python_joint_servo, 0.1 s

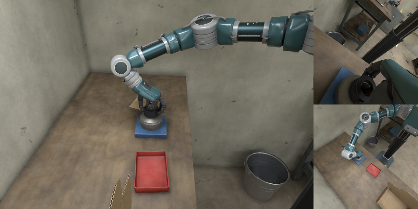R joints 82 31 -104 49 112 -106 -157, 552 -257 950, 0 1 -100, -100 10 1, 51, tips 15 14 124, 24 80 126, 6 80 125, -10 43 56, -22 42 51. Torso joints 793. Base. Camera 521 442 1486, 1 -81 -59, -100 -2 1
arm.servo_j([1.429, 0.545, -1.817, 0.856, 1.946, -1.846, -2.746])
arm.gripper.move(0.051)
arm.move_thumb(0.015, 0.014, 0.124)
arm.move_index(0.024, 0.080, 0.126)
arm.move_middle(0.006, 0.080, 0.125)
arm.move_ring(-0.010, 0.043, 0.056)
arm.move_little(-0.022, 0.042, 0.051)
torso.move(0.793)
base.move(0.000, 0.000, 0.000)

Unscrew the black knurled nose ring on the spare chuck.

arm.servo_j([1.433, 0.540, -1.822, 0.864, 1.928, -1.854, -2.766])
arm.gripper.move(0.037)
arm.move_thumb(0.014, 0.033, 0.121)
arm.move_index(0.023, 0.069, 0.125)
arm.move_middle(0.006, 0.069, 0.123)
arm.move_little(-0.021, 0.042, 0.051)
